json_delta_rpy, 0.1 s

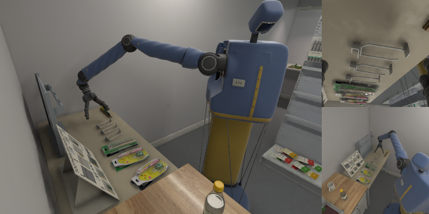R 161 -1051 927, 19 53 -82, -92 39 4, 152, tips 0 -92 177, 15 90 178, -15 90 178. Base. Camera 1246 -245 1582, -87 -23 -43, -26 96 2

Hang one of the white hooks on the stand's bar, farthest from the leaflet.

{"arm": {"position": {"x": -0.2, "y": 3.7, "z": -9.0}, "rotation": {"roll": -0.4, "pitch": 0.3, "yaw": -0.5}}}
